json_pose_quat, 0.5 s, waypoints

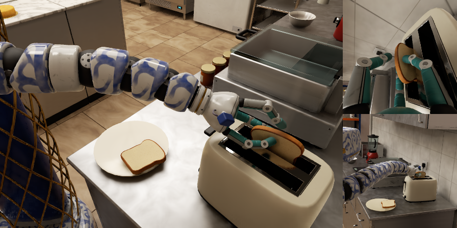R 269 899 226, 33 89 -32, -11 -30 -95, 23, tips 0 -28 147, 13 7 147, -13 7 147. Camera 641 668 606, -76 4 -65, 6 100 0
{"arm": {"position": [0.269, 0.899, 0.226], "rotation": [0.575, -0.799, 0.144, -0.103], "gripper": 0.023, "thumb": [0.000, -0.028, 0.147], "index": [0.013, 0.007, 0.147], "middle": [-0.013, 0.007, 0.147]}}

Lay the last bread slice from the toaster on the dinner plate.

{"arm": {"position": [0.268, 0.898, 0.255], "rotation": [0.575, -0.799, 0.145, -0.103], "gripper": 0.021, "thumb": [0.000, -0.029, 0.147], "index": [0.012, 0.007, 0.146], "middle": [-0.012, 0.006, 0.147]}}
